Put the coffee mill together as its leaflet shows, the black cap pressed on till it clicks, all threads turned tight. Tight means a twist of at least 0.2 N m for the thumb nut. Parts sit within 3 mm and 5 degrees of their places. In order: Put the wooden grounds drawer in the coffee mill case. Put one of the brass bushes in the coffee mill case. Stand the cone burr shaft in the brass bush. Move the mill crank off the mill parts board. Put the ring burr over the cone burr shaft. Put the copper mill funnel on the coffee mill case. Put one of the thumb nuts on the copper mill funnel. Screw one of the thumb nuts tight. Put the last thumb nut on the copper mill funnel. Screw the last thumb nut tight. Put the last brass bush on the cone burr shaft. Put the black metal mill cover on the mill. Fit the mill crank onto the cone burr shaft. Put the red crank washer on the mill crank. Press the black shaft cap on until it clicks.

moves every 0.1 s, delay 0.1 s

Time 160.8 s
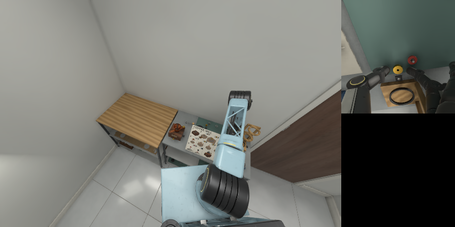C550 R666787403510599497557497582042t500466675i530624657m500532678r470624657e606618379

Rt500509500m500491500
Rt500511500m500494499
Rt500507500m500494500
Rm500495500
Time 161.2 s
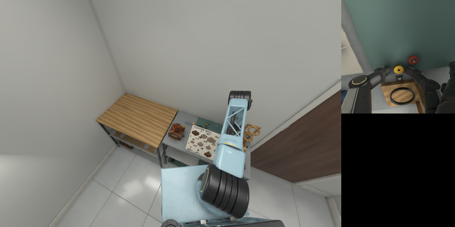C550 R666787403510599497557497582032t500469676i530624657m500525678r470624657e606618379

Rt500507499m500495500
hold
hold
hold
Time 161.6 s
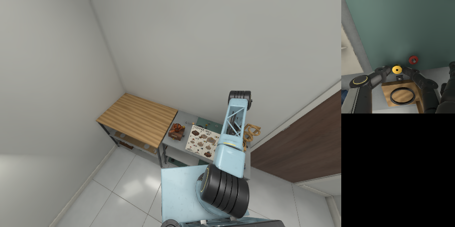C550 R666787403510599497557497582027t500470677i530624657m500520678r470624657e606618379

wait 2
Rt500503499
Rt500506498i500499502m500495498r500499501
Rt500509497i500496504m500490496r500495504
Ri500493506r500492506
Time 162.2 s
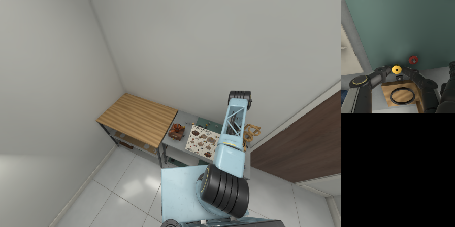C550 R666787403510599497557497582026t500469676i530624657m500519678r470624657e606618379

Ri500493506m500493498r500493506
Ri500492506r500492506
Ri500492506r500492506
Ri500492506r500492506
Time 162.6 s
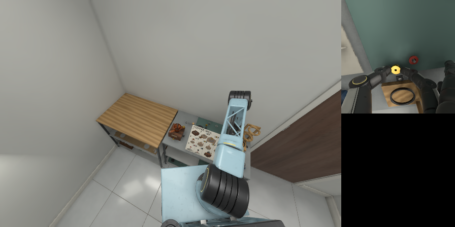C550 R666787403510599497557497582021t500470676i530617664m500515676r470616664e606618379

Ri500492505r500492505
Ri500492505
Ri500492505r500497502
R501503501t500505499i500499501m500497499r500502499
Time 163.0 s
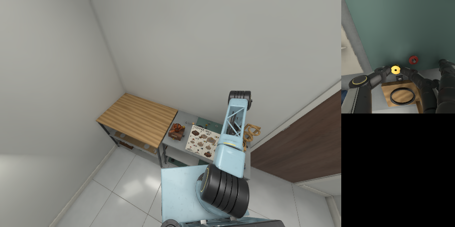C550 R666787403510599497557497582021t500470676i530607670m500515677r470605671e606618379

R500501500t500499500i500505497m500499500r500503498
R500500499m500501500
Rt500499500
Rt500499500m500501500
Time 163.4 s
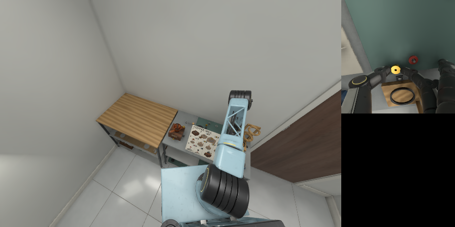C550 R665787402510599497557496582023t500469676i530608670m500516677r470607670e606618379

Rt500498500m500501499
Rt500493500i500501499m500505500r500501499
Rt500491500i500508494m500512500r500509494
Rt500490500i500511492m500512501r500512491
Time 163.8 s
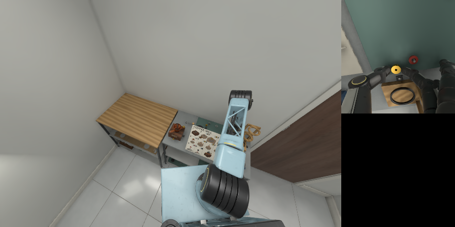C550 R666787402511599498557496582026t500469676i530609669m500518677r470608670e606617378

Rt500492500i500512491r500512491
Ri500508493m500504501
R499501498i500505496
R498501497r500504496
